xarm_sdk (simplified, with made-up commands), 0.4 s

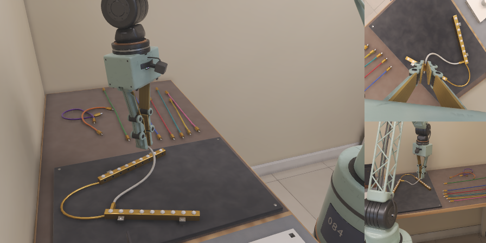R 608 -296 110, -6 9 -99, 74 67 2, 10. Base. Camera 751 384 547, -31 -82 -48, -94 34 2
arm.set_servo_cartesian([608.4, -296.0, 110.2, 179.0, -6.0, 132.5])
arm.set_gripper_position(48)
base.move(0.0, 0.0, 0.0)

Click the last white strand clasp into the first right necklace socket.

arm.set_servo_cartesian([651.4, -255.1, 98.7, 180.0, -6.0, 126.8])
arm.set_gripper_position(2)
